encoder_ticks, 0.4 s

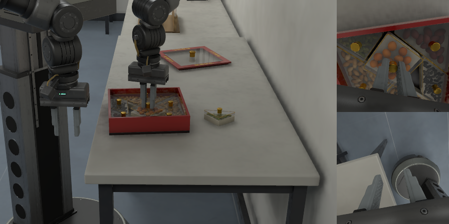R joints 103 47 -124 122 -65 -5 35, 426 -323 112, 0 0 -100, -81 -59 0, 38. L joints 91 -1 -113 106 -67 -5 -51, 405 13 71, 0 0 -100, -92 -40 0, 15. Torso joints 788. Base. Camera 1353 -1123 691, -56 73 -40, 79 62 2
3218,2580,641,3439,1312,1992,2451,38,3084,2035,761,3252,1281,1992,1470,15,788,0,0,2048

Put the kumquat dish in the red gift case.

3218,2580,641,3439,1312,1992,2452,38,3062,2033,746,3226,1292,1976,1448,9,788,0,0,2048
